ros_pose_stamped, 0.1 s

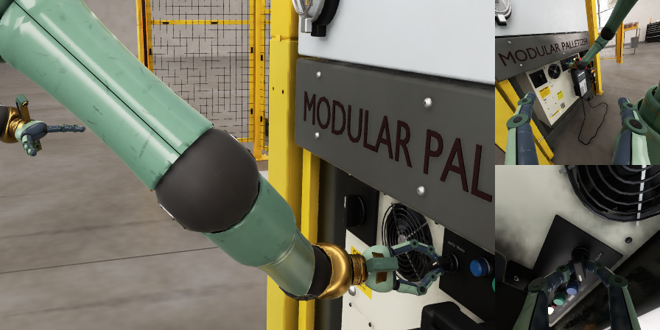R 390 -526 663, 61 -79 -4, 47 32 83, 4, tips 0 -5 95, 0 9 96. L 378 99 764, -15 -99 -7, -96 16 -25, 83, tips 0 50 96, 0 -49 97. Camera -283 -617 962, 85 45 -25, 47 -88 0
right_pose: {position: {x: 0.3904, y: -0.5263, z: 0.6634}, orientation: {x: 0.584, y: 0.425, z: 0.021, w: 0.692}}
right_gripper: {position: 0.0038}
right_thumb: {thumb_x: 0.0000, thumb_y: -0.0055, thumb_z: 0.0952}
right_index: {index_x: 0.0000, index_y: 0.0093, index_z: 0.0960}
left_pose: {position: {x: 0.3775, y: 0.0993, z: 0.7639}, orientation: {x: 0.404, y: -0.610, z: 0.505, w: 0.458}}
left_gripper: {position: 0.0832}
left_thumb: {thumb_x: 0.0000, thumb_y: 0.0497, thumb_z: 0.0964}
left_index: {index_x: 0.0000, index_y: -0.0494, index_z: 0.0967}

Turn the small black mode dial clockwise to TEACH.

right_pose: {position: {x: 0.3893, y: -0.5268, z: 0.6642}, orientation: {x: 0.627, y: 0.358, z: 0.091, w: 0.686}}
right_gripper: {position: 0.0000}
right_thumb: {thumb_x: 0.0000, thumb_y: 0.0204, thumb_z: 0.0732}
right_index: {index_x: 0.0000, index_y: -0.0270, index_z: 0.0595}
left_pose: {position: {x: 0.3773, y: 0.0993, z: 0.7640}, orientation: {x: 0.404, y: -0.610, z: 0.505, w: 0.458}}
